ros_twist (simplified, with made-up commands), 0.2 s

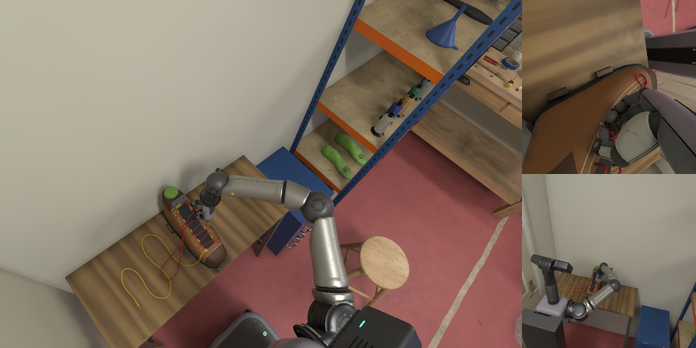R 582 -121 136, 61 42 -67, -73 -3 -68, 5, tips 14 27 91, 15 52 92, 5 37 62, -8 34 55. Base. Camera 251 88 1043, 27 -46 -84, -68 -71 17

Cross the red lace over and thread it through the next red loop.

twist: {linear: {x: 0.000, y: 0.000, z: 0.000}, angular: {x: 0.00, y: 0.00, z: 0.00}}
gripper: {position: 0.003}
thumb: {thumb_x: 0.000, thumb_y: 0.010, thumb_z: 0.000}
index: {index_x: 0.003, index_y: -0.012, index_z: 0.000}
middle: {middle_x: 0.000, middle_y: 0.000, middle_z: 0.000}
ring: {ring_x: 0.000, ring_y: 0.000, ring_z: 0.000}
cmd_vel: {linear: {x: 0.000, y: 0.000}, angular: {z: 0.00}}
